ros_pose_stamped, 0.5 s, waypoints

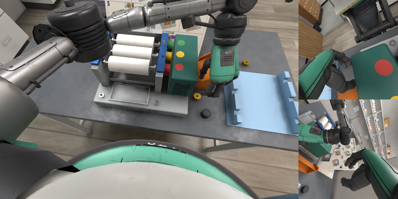R 473 -273 1122, 46 20 -86, 10 96 27, 33, tips 15 23 125, 23 71 125, 6 71 125, -10 40 66, -22 39 60. L 356 -129 922, 11 4 -99, 96 25 11, 41, tips 15 -19 124, 24 -75 125, 6 -75 125, -10 -40 66, -21 -39 59. Base. Head 9 60. Camera 107 10 1297, 40 8 -91, 15 -99 -2
right_pose: {position: {x: 0.4733, y: -0.2725, z: 1.1224}, orientation: {x: 0.079, y: 0.962, z: 0.122, w: 0.230}}
right_gripper: {position: 0.0332}
right_thumb: {thumb_x: 0.0146, thumb_y: 0.0228, thumb_z: 0.1246}
right_index: {index_x: 0.0234, index_y: 0.0709, index_z: 0.1252}
right_middle: {middle_x: 0.0064, middle_y: 0.0712, middle_z: 0.1250}
right_ring: {ring_x: -0.0101, ring_y: 0.0401, ring_z: 0.0658}
right_little: {little_x: -0.0216, little_y: 0.0387, little_z: 0.0598}
left_pose: {position: {x: 0.3557, y: -0.1294, z: 0.9218}, orientation: {x: 0.608, y: 0.792, z: 0.048, w: 0.031}}
left_gripper: {position: 0.0409}
left_thumb: {thumb_x: 0.0148, thumb_y: -0.0191, thumb_z: 0.1238}
left_index: {index_x: 0.0240, index_y: -0.0751, index_z: 0.1253}
left_middle: {middle_x: 0.0059, middle_y: -0.0749, middle_z: 0.1253}
left_ring: {ring_x: -0.0102, ring_y: -0.0404, ring_z: 0.0658}
left_little: {little_x: -0.0211, little_y: -0.0394, little_z: 0.0593}
base: {forward: 0.0000, left: 0.0000, turn_left: 0.000}
head: {pan: 0.152, tilt: 1.047}

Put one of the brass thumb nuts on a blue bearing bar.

right_pose: {position: {x: 0.4731, y: -0.2726, z: 1.1230}, orientation: {x: 0.079, y: 0.962, z: 0.121, w: 0.230}}
right_gripper: {position: 0.0331}
right_thumb: {thumb_x: 0.0145, thumb_y: 0.0229, thumb_z: 0.1246}
right_index: {index_x: 0.0234, index_y: 0.0708, index_z: 0.1252}
right_middle: {middle_x: 0.0064, middle_y: 0.0712, middle_z: 0.1251}
right_ring: {ring_x: -0.0101, ring_y: 0.0402, ring_z: 0.0654}
right_little: {little_x: -0.0214, little_y: 0.0387, little_z: 0.0599}
left_pose: {position: {x: 0.3519, y: -0.1335, z: 0.8404}, orientation: {x: 0.609, y: 0.792, z: 0.042, w: 0.030}}
left_gripper: {position: 0.0417}
left_thumb: {thumb_x: 0.0149, thumb_y: -0.0190, thumb_z: 0.1239}
left_index: {index_x: 0.0240, index_y: -0.0753, index_z: 0.1253}
left_middle: {middle_x: 0.0059, middle_y: -0.0755, middle_z: 0.1253}
left_ring: {ring_x: -0.0103, ring_y: -0.0403, ring_z: 0.0656}
left_little: {little_x: -0.0214, little_y: -0.0394, little_z: 0.0587}
